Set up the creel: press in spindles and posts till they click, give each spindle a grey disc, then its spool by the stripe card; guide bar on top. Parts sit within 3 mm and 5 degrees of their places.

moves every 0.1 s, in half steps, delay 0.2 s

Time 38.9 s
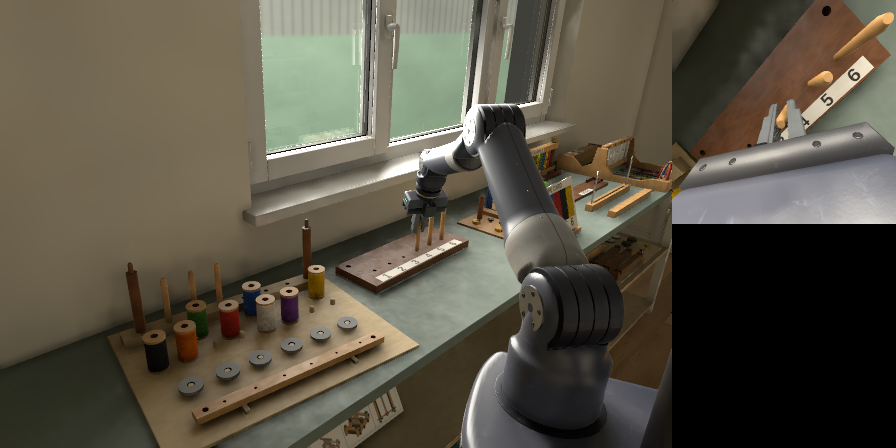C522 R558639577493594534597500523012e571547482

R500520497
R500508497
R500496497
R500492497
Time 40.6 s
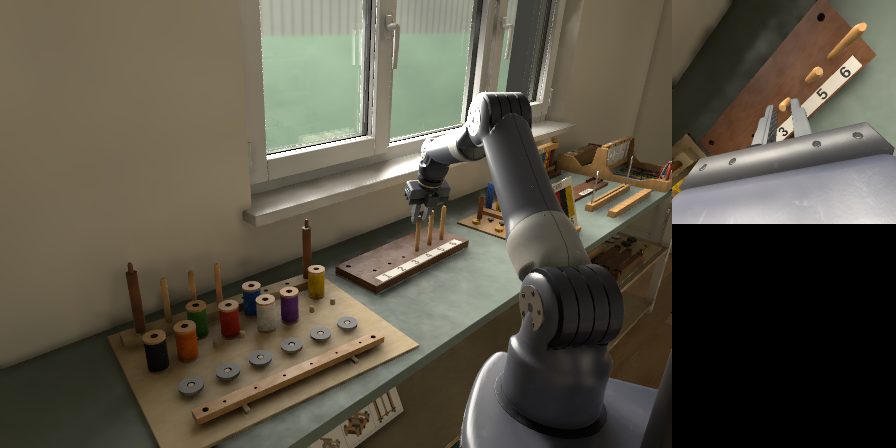C522 R559626573492594534597500523022e572538476

R457430436500492500500
R441442429500492500500
R430454426501492501509
R423466427501490501500
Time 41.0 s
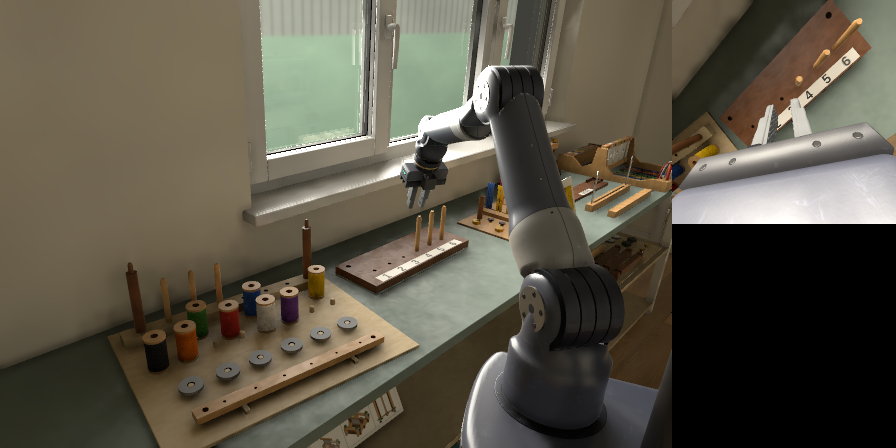C522 R550612560490594534596500528022e570525463

R419474428500490500500
R416482431500490500500
R414486432501488501500
R410492434501488501500
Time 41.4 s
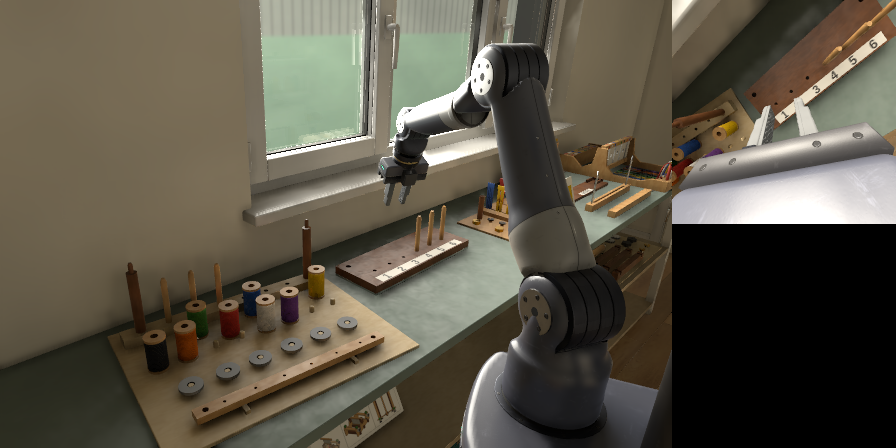C522 R532606545488593534594499535031e564518452

R410494436501488501500
R407498439501488501500
R406500440501488501500
R406504440501486501500
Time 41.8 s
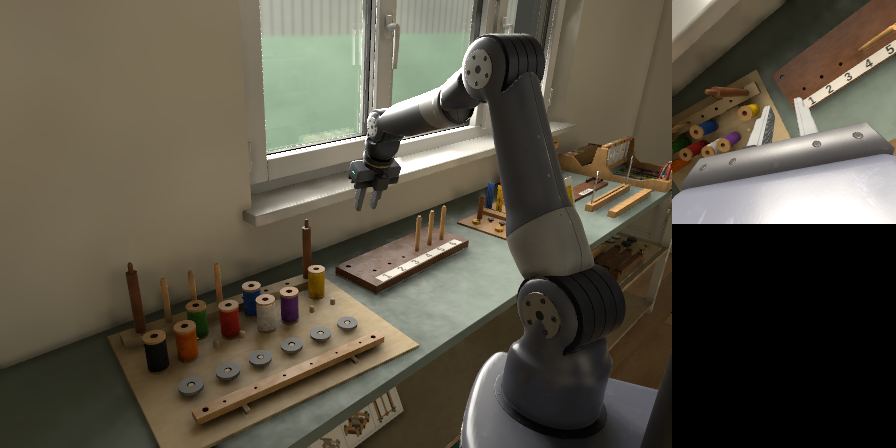C522 R512604531484593534590499544031e559515444

R406504443501486501500
R404508447501488501500
R403510449501488501500
R401512450501488501500
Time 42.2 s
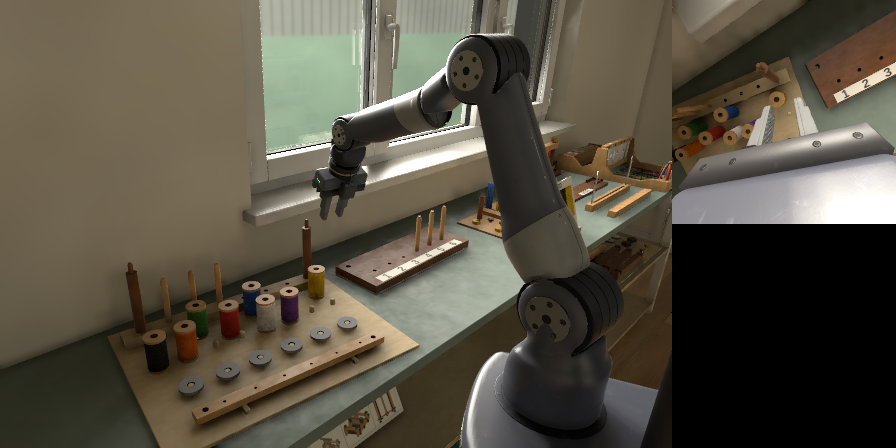C522 R490606519481592534585499552031e551516440

R401514453503488503500
R402516454503488503500
R401518456500488503500
R399524460500490503500
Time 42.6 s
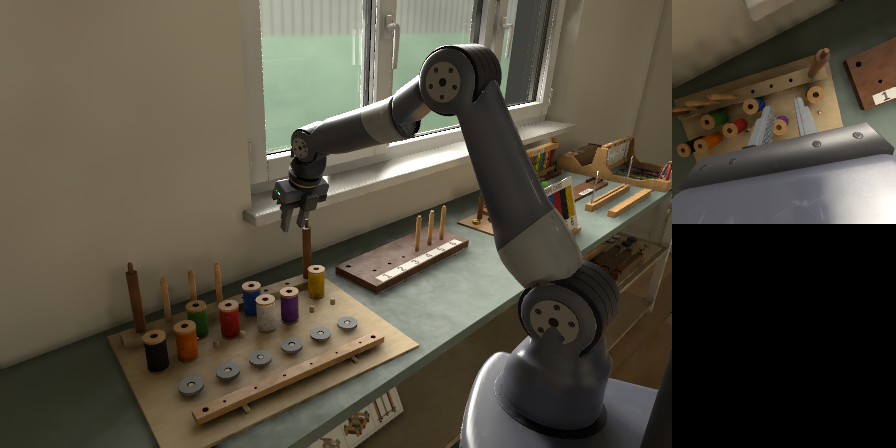C522 R468609509477591533580499559031e540520439

R401528464501490501500
R402534469501492501500
R406542476501492501500
R421550486501494501500
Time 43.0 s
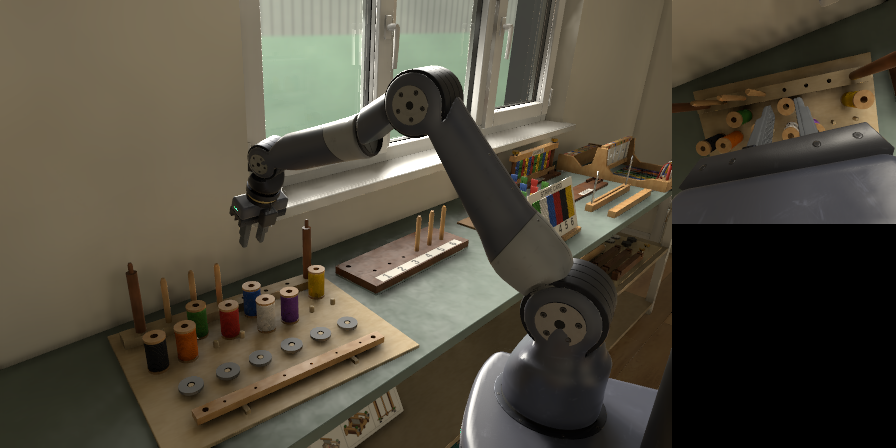C522 R446616501474591532576499565031e527530439

R441554495500494503500
R467546503
R487532507
R496518504
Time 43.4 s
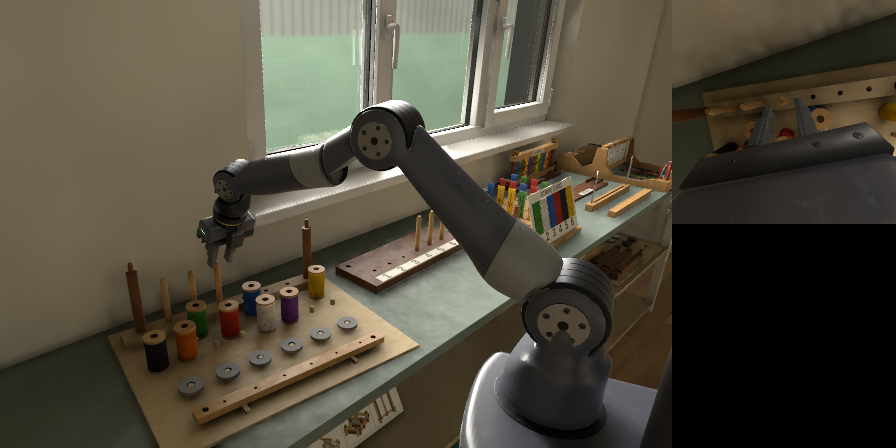C522 R433627500472591531574500568031e517542441

hold
hold
hold
hold
hold
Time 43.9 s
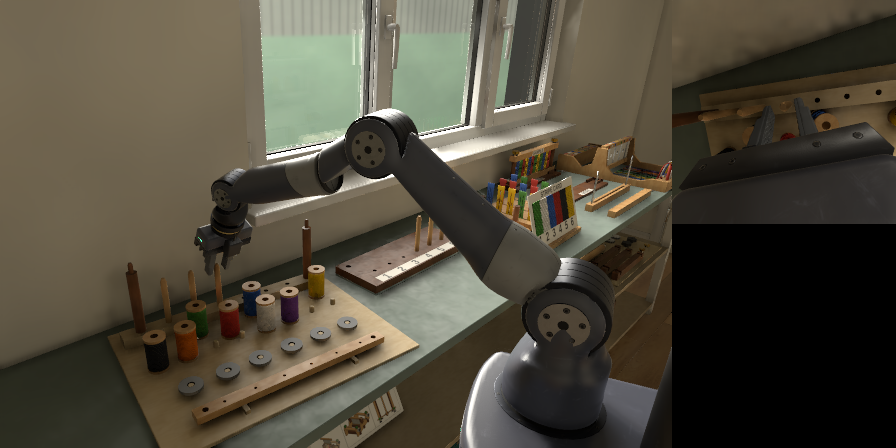C522 R432629500472591531573500568031e516543442

R504498502
hold
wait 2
R498516504
R494534508
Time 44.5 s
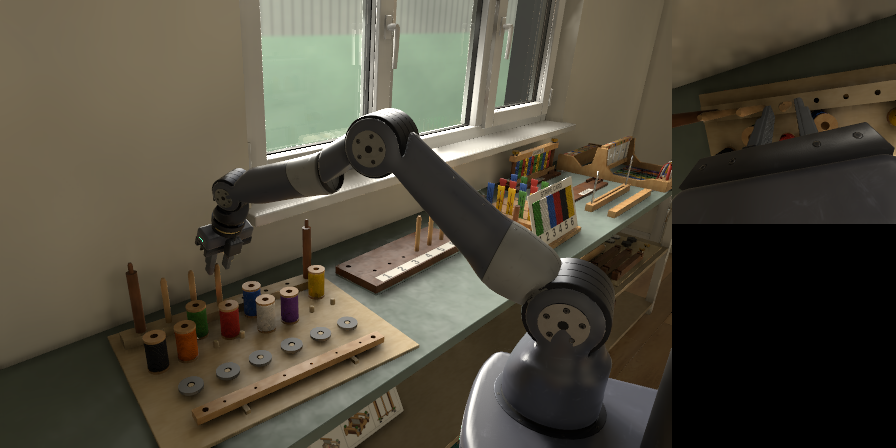C522 R432629501472591531573500568031e516543442

R493542512
R494534511500500500469
R497522506
hold
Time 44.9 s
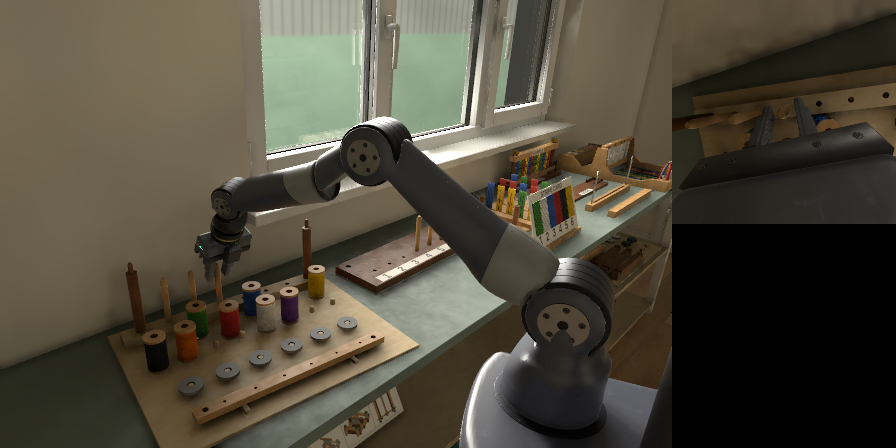C522 R431637503472591531573500568031e513549444

hold
R503498500
hold
R501496501
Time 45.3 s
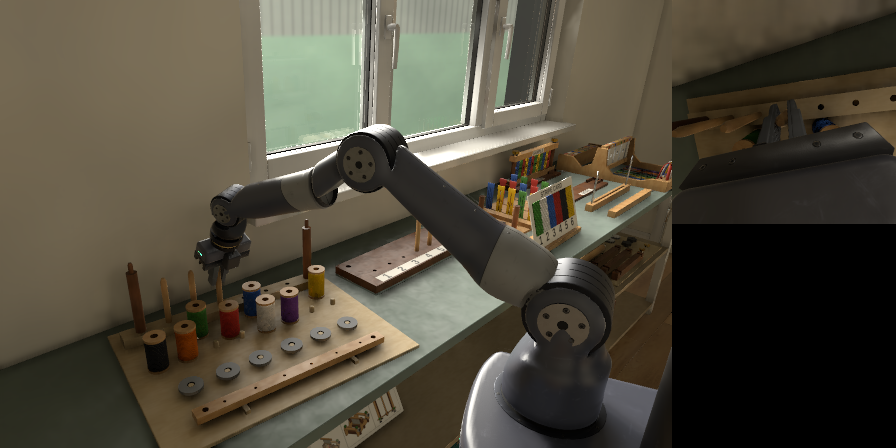C522 R430639503472591531573500568012e513550445

R501486501
R503472500
R503454500
R506442500
R521428505500504500500
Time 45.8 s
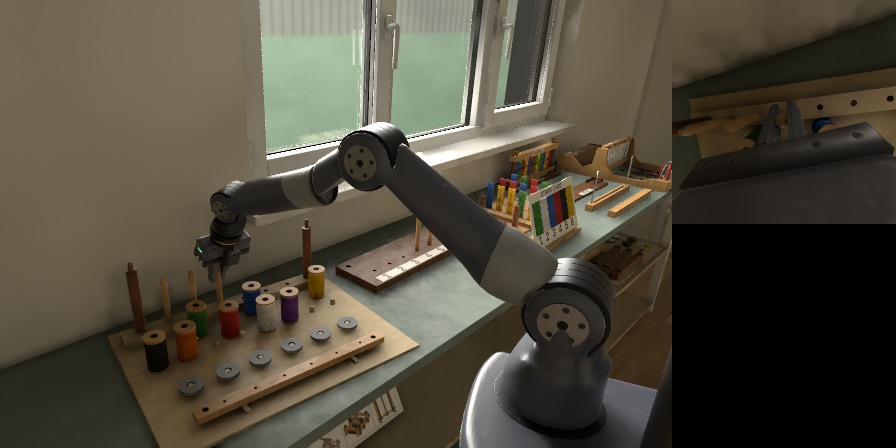C522 R430635503472591531573500568012e514547444

R538422511500506500500
R562428519500506500500
R580440527500506500500
R592456534500506500500
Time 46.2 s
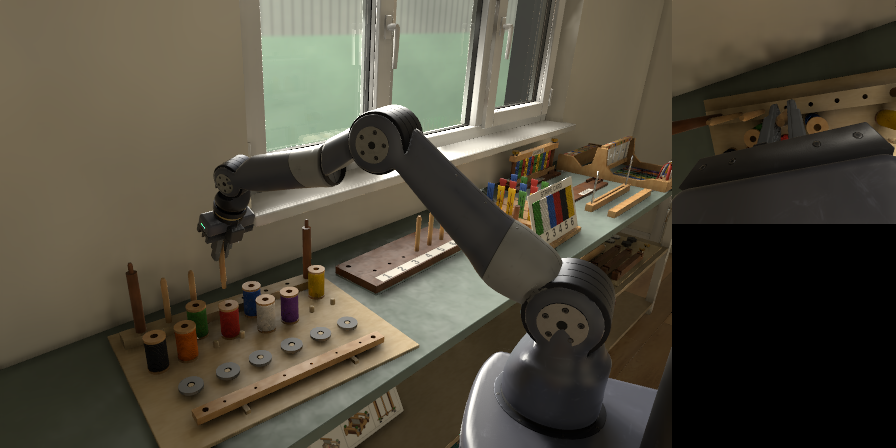C522 R436619505472591532575500566012e521537442

R599470538501508499500
R599482541501508499500
R601488543500510500500
R602492544500510500500
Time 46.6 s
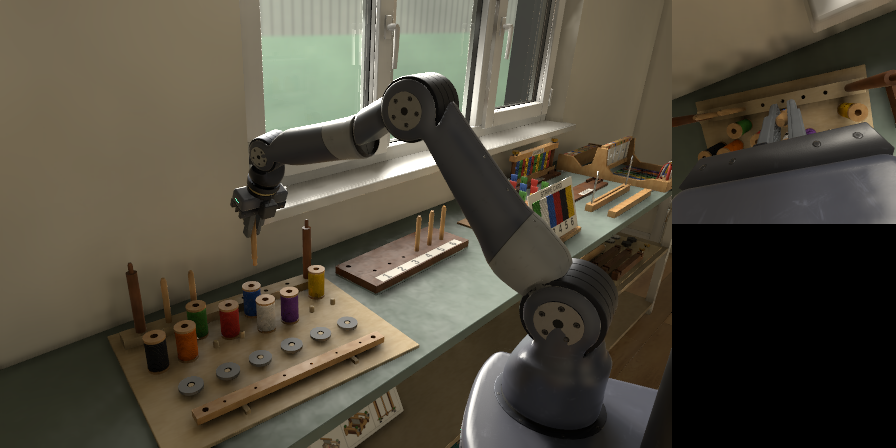C522 R456611512474590534579499562012e534526443

R599496544499510499500
R598500548499510499500
R598504548500510500500
R599508550500510500500
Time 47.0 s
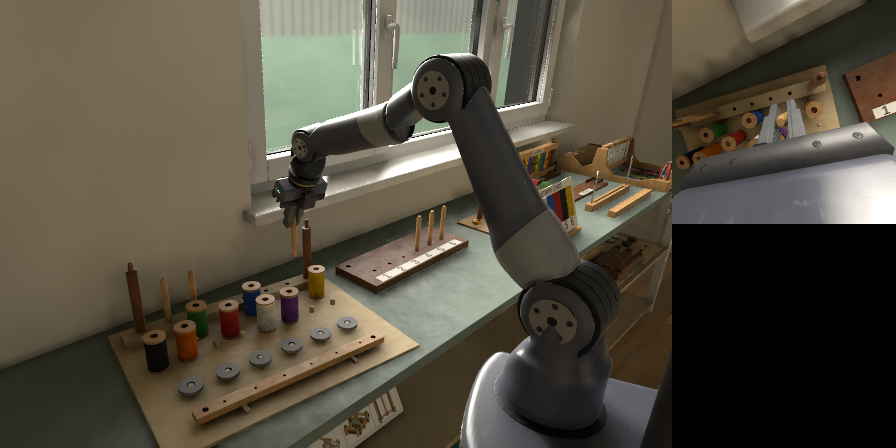C522 R478610522477591535583500556012e544521445

R596510553501510499500
R595512554501510499500
R595514554500510500500
R592514554500510500500
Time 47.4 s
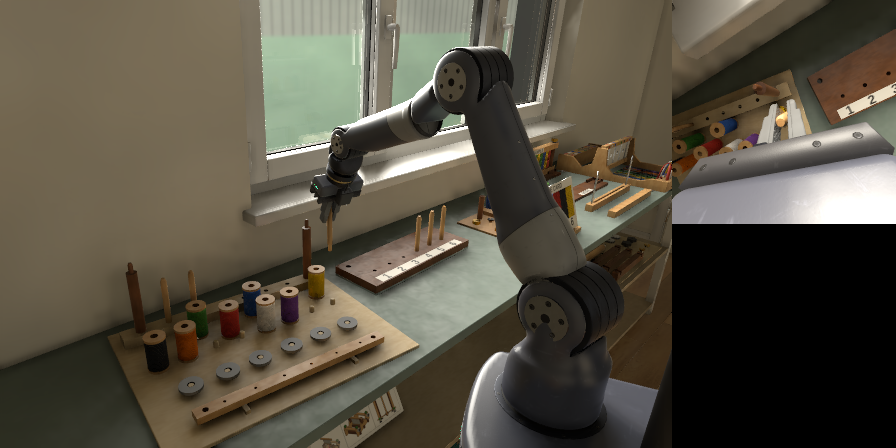C522 R499612534479591537587500550012e553520449

R592516557500510500500
R589518559501510499500
R590522561501510499500
R586524559500508500500
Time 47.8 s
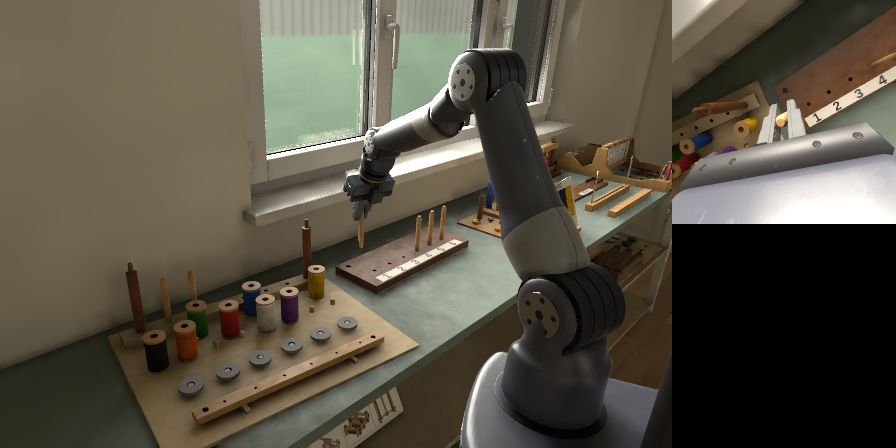C522 R519615546482591538590500543012e560522456

R582528561500506500500
R577532559500506500500
R572536556501506499500
R550536541501504499500
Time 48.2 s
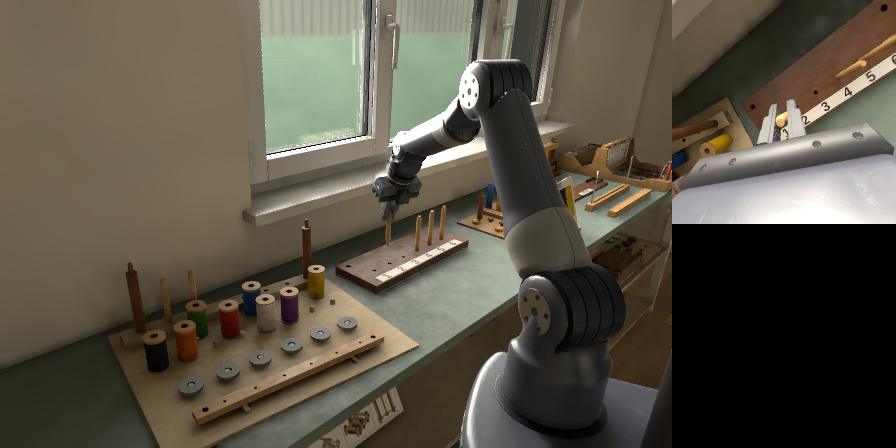C522 R537622559484591539592500538012e566528466

R528534524
R512530510501502501500
R504526502
R500514497
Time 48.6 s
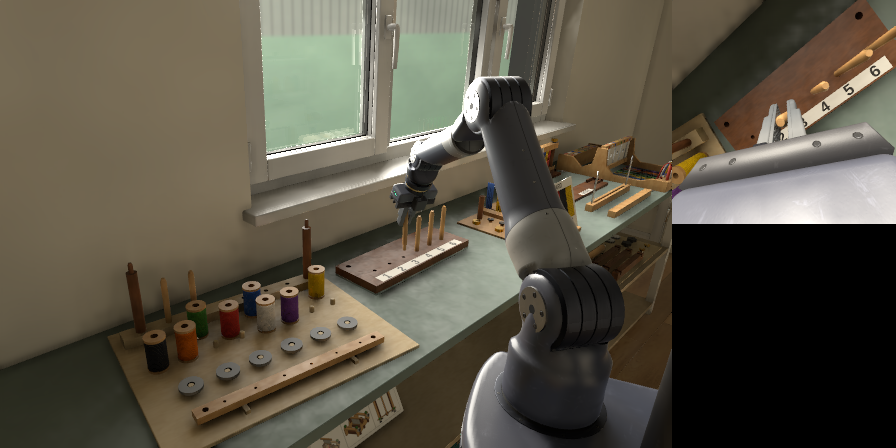C522 R547630567485591539593500536012e569534472

R500504497
hold
hold
hold
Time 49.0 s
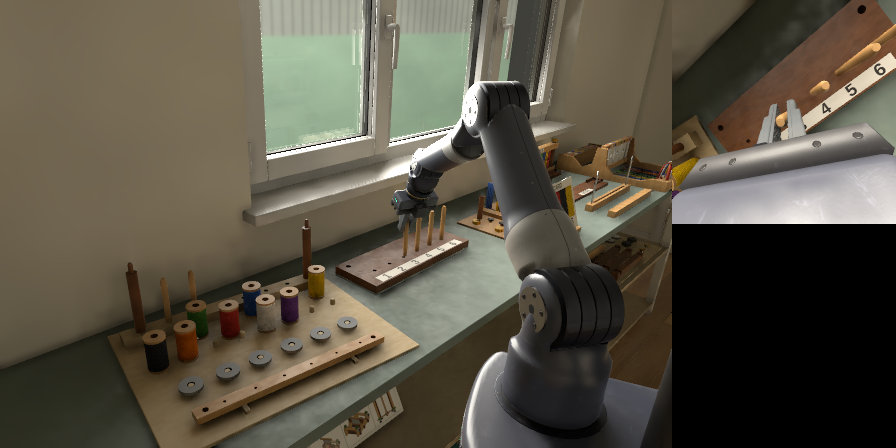C522 R547633567485591540594500535012e568535473

hold
R500498497
R499498496
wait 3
R500498500503500500500
R499496501504500502500
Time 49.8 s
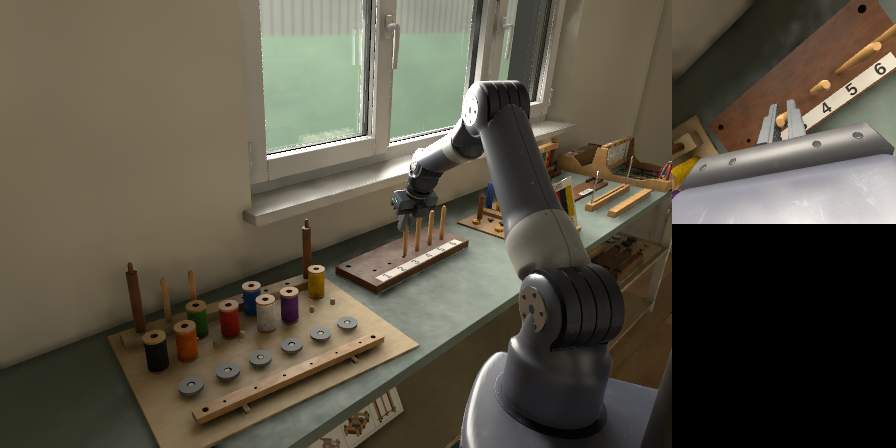C522 R547632567485591540594500535012e568535473

R499496501507500502500
R500498500507500502500
hold
hold
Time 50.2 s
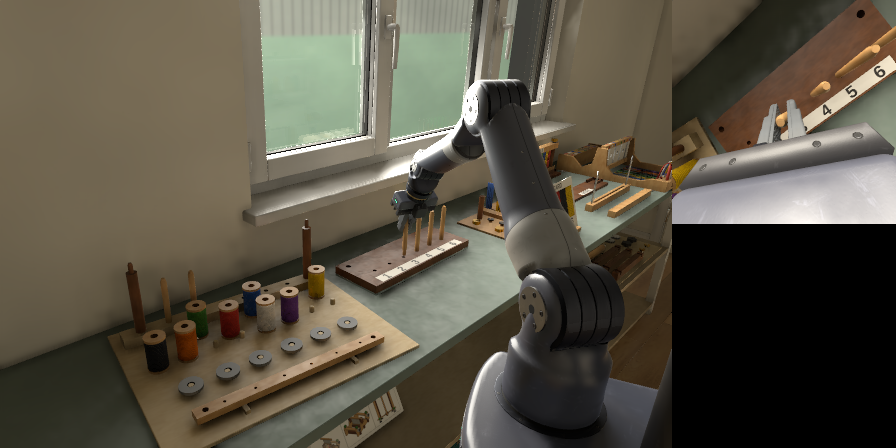C522 R547632568484589543594499535012e568534472

hold
R500500500
R500502500
R499504499
R500504497
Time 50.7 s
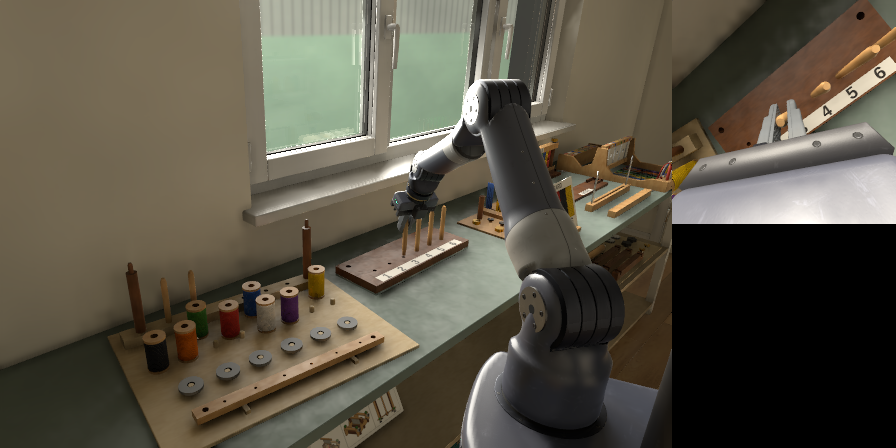C522 R547633568484589544594499535012e568534472

R500506497
R501506499
R501506499
R501506499
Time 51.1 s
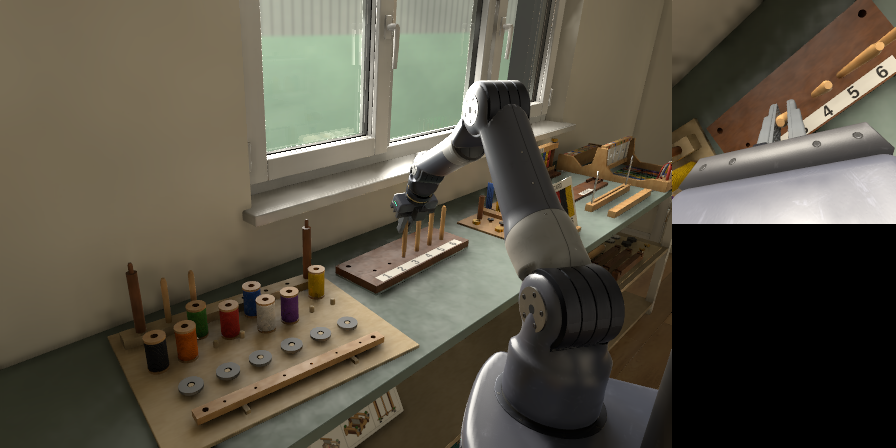C522 R547634568484589544594499535012e568535473

R499504499
hold
hold
R501498499
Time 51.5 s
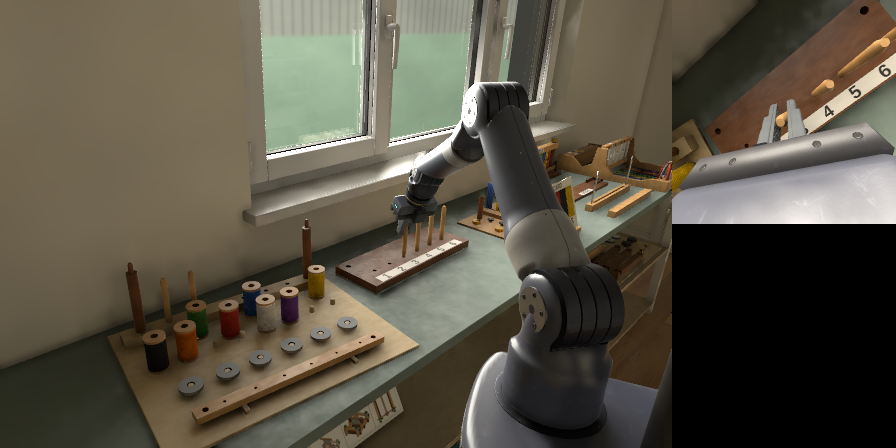C522 R547635568484589544594499535012e568536473

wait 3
R500502497
R501512499
R500520500
R500524500
R500522497
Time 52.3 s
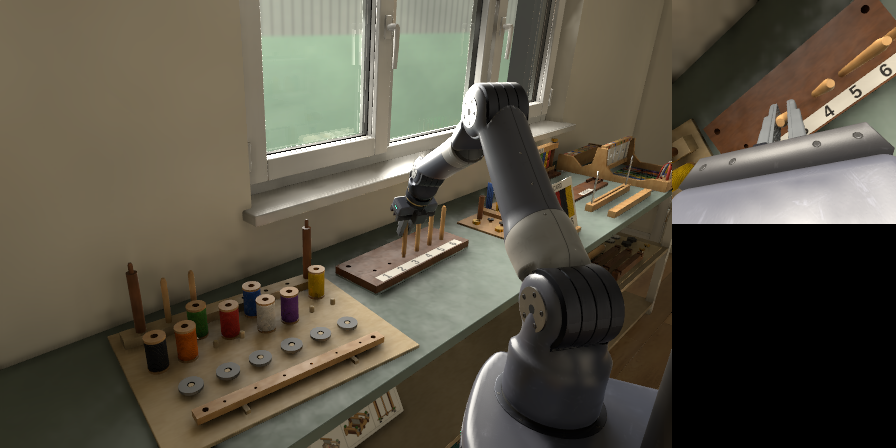C522 R547637568484589544594499535012e568537474

R500522497
R500520497
R500508497
R500496497
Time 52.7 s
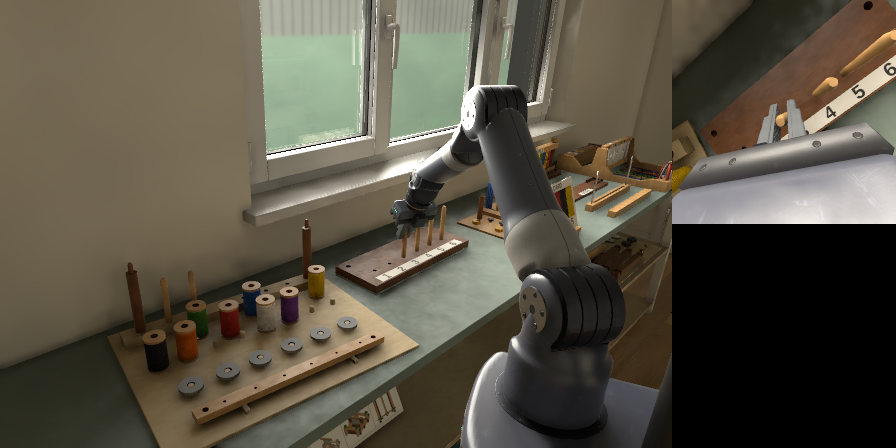C522 R547638568484588544594499535012e568537474

R500494497
hold
hold
R500494497500500500510
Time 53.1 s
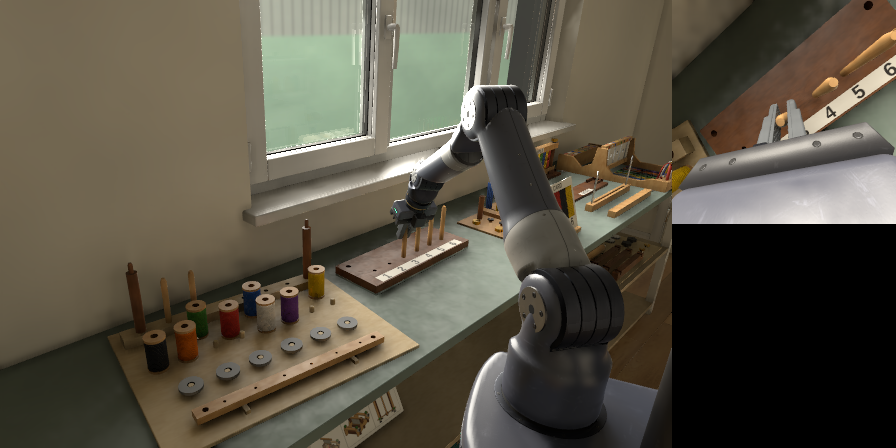C522 R547638568484588544594499535012e568537474

R500496497
R502498496
R502498496
R503486492
R505472487
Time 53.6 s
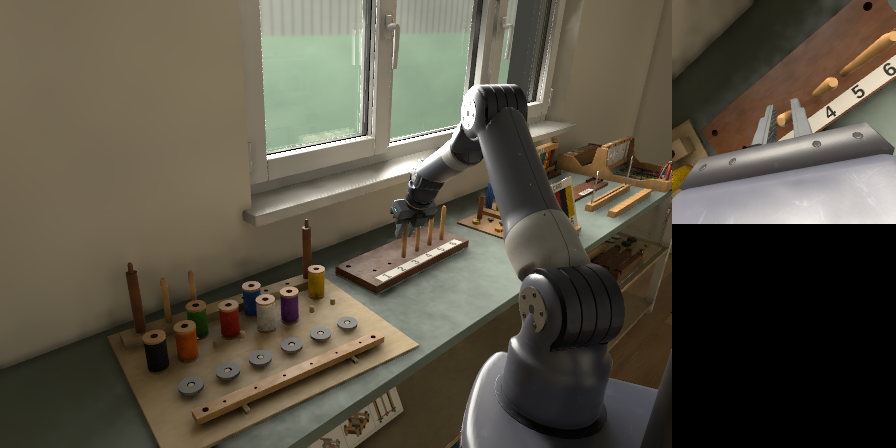C522 R547638568484588544594499535022e568537474

R506460483
R506452480
R502440473500498500500
R494432464500494500500
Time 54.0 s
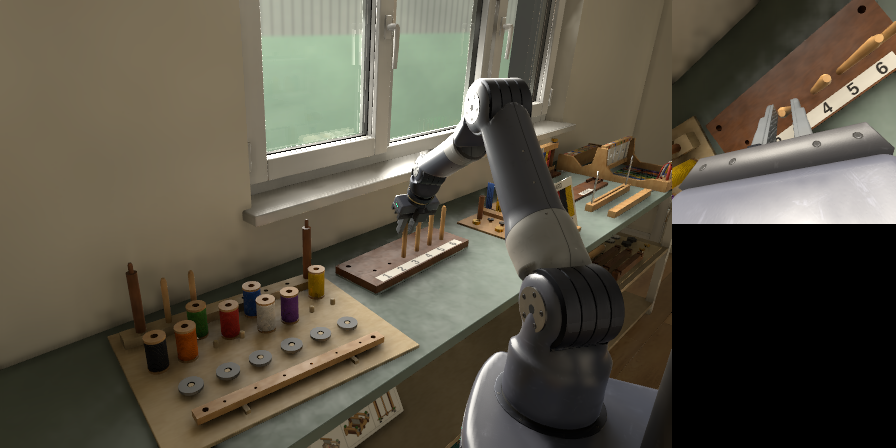C522 R548631565484588544594499535022e569531469

R475428453500492500500
R455432443500492500500
R437442436500490500500
R424456434500488500509
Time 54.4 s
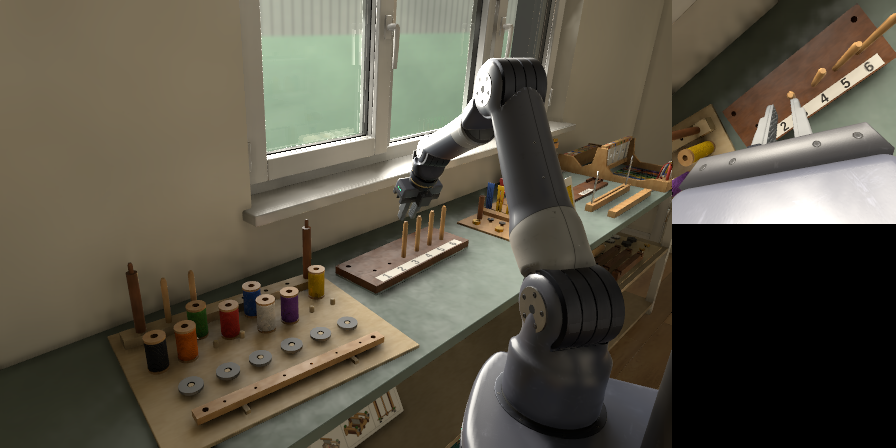C522 R544617557482588544592499539022e569521458

R416468437500488500500
R411476438500488500500
R411482441499486501500
R410486442500486503500
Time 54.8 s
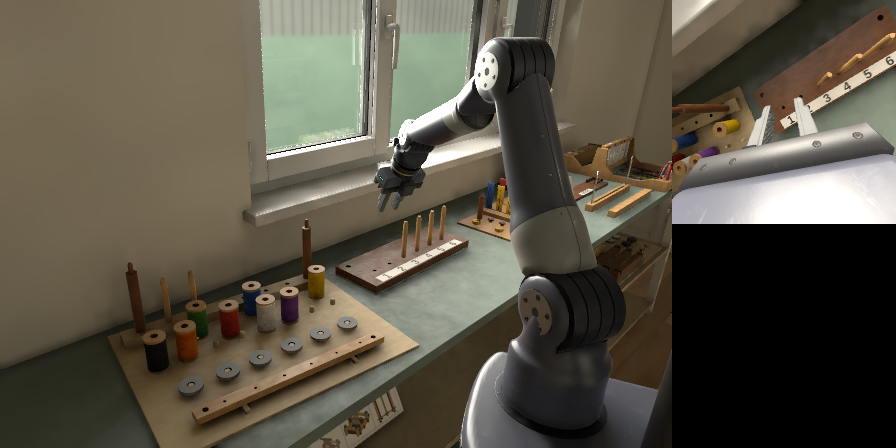C522 R527608543479588542588499547031e564515447

R406492443501486501500
R403496443501484501500
R404498445500484500500
R405500446499484501500
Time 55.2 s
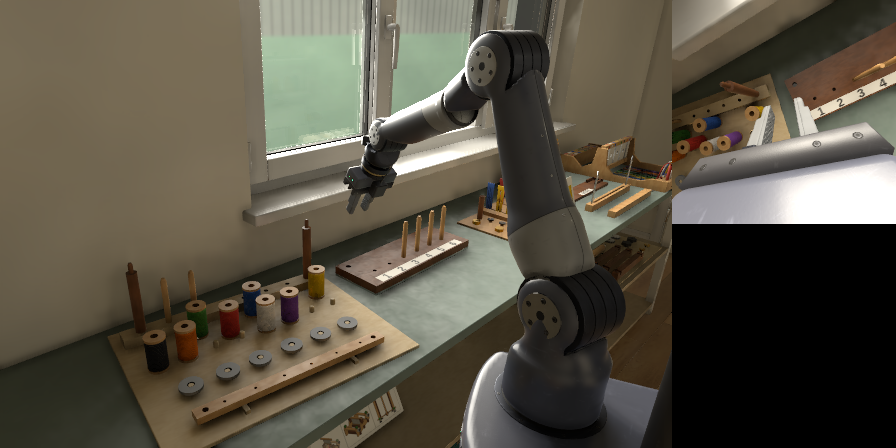C522 R506606530474588540583499556031e558514442

R404502445500484503500
R404504447501484501500
R405508449500484500500
R405510449500484500500
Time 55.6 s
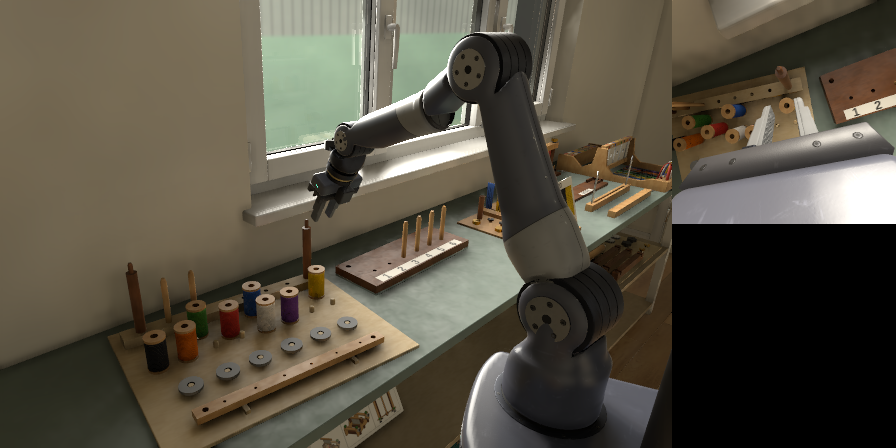C522 R485606519469587537576499565031e550515439

R404512450501484501500
R404512450500486503500
R404516450500486503500
R404518453501486501500
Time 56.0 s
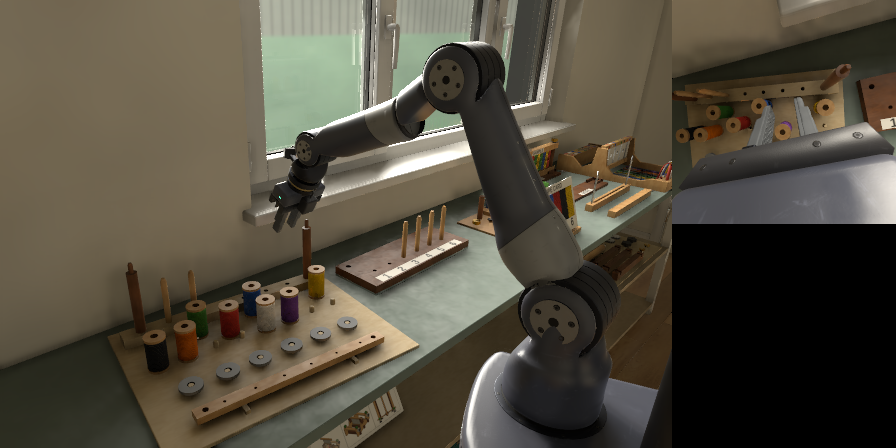C522 R464609508465587534567499574031e540520438

R405522455501488501500
R405526457500488503500
R408534460499488501500
R412540465500490500500
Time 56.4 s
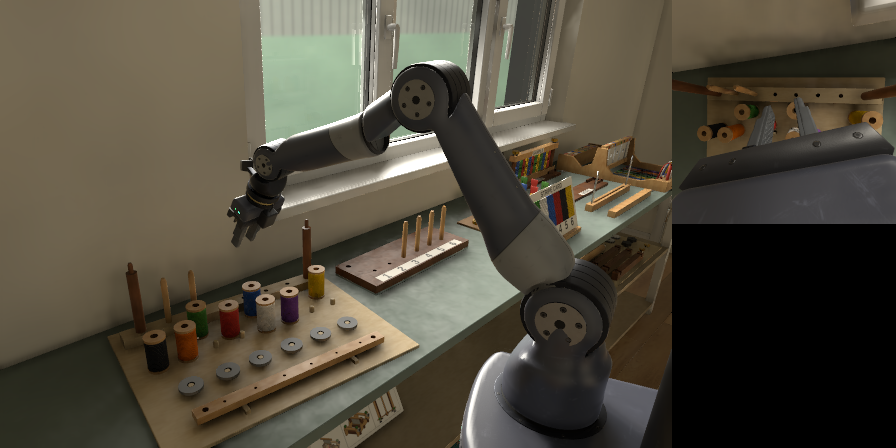C522 R442613498461587530560499580031e527528437

R424548478501492501500
R441552490500494503500
R466544499
R484532504
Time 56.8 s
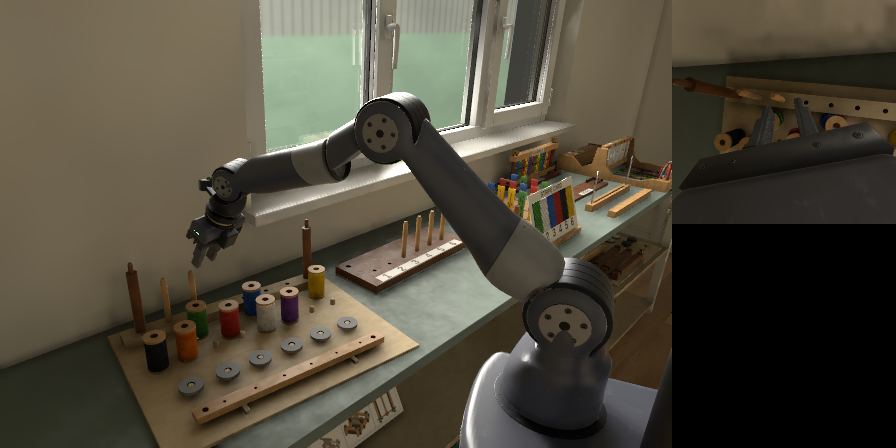C522 R423623492459587528554499584031e515541438

R496516504
hold
hold
hold
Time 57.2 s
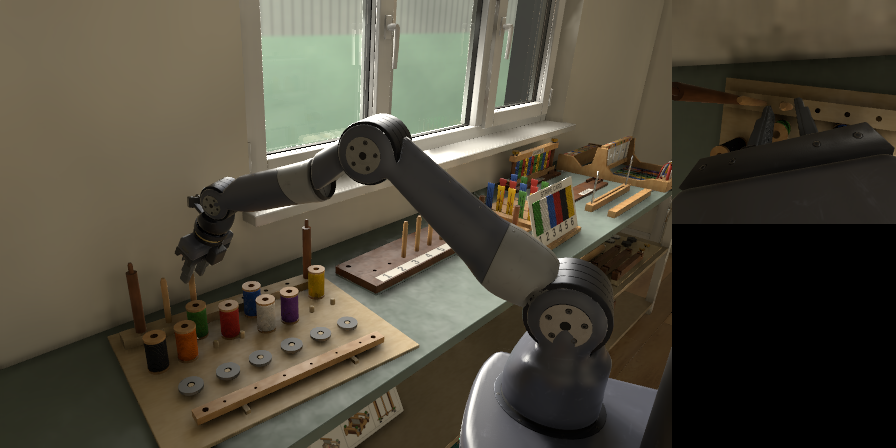C522 R420630492458587527554500584031e513545439

R501498501500498500500
hold
R499508501
R493524504
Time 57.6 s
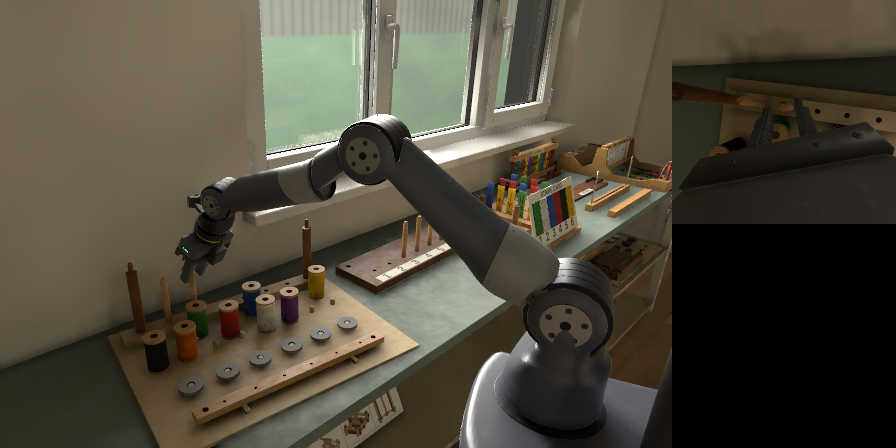C522 R420630492458587527553500585031e513545440

R488536508
R488538508
R493528507500500500469
R497514503
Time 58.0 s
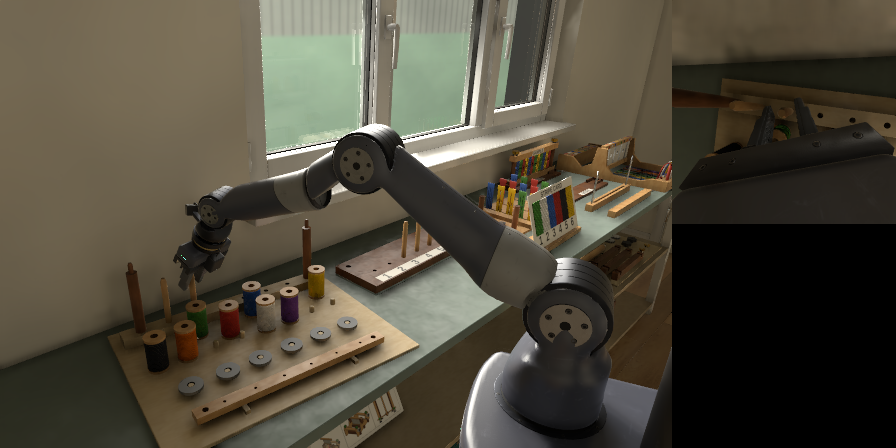C522 R417637494458587527553500585031e510551441

hold
hold
hold
hold
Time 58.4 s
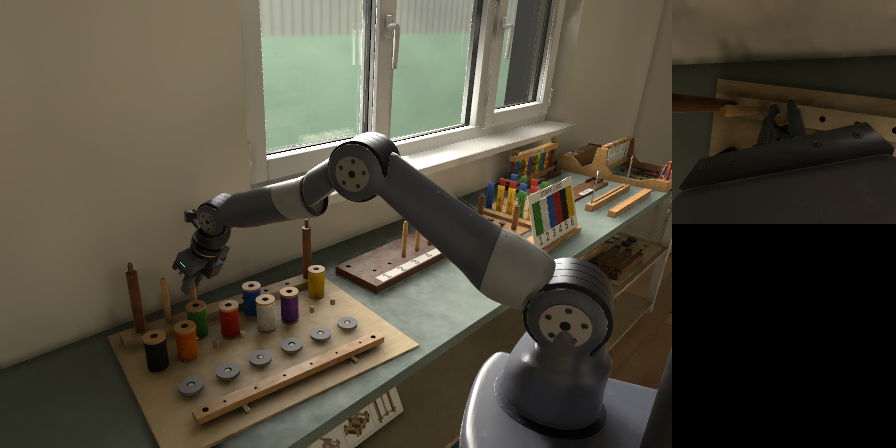C522 R417639494458587527553500585013e509553442

R501490501
R501478501
R503464500
R506450500501502501500
R520444506
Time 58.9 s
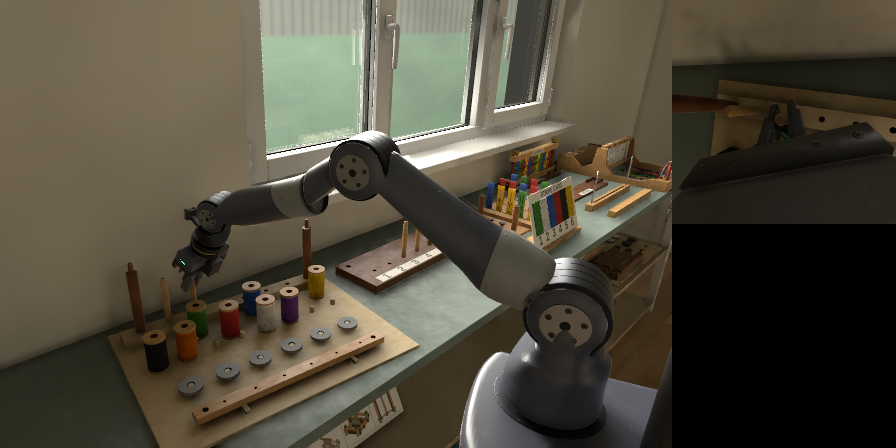C522 R417636494458587527553500585012e510551441

R544442511500502500500
R566446520499504499500
R584454528
R597464536500504500500
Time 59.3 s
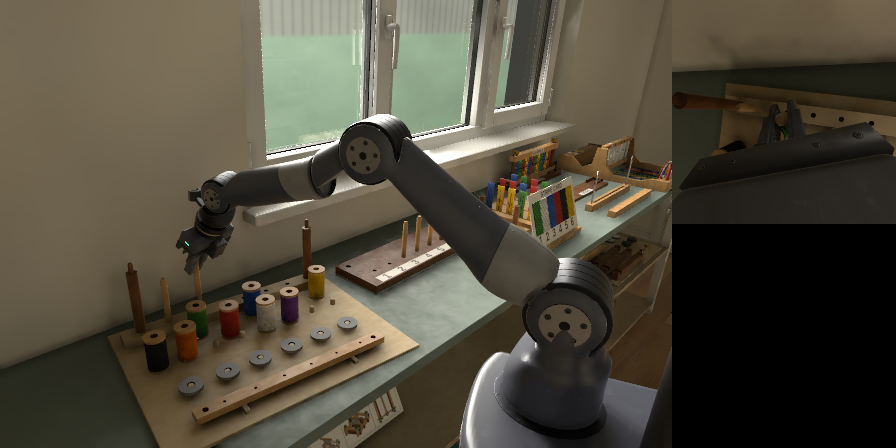C522 R423624496458586528554500584012e517540440

R599472538500506500500
R601478540500506500500
R599482541500506500500
R601484543500506500500
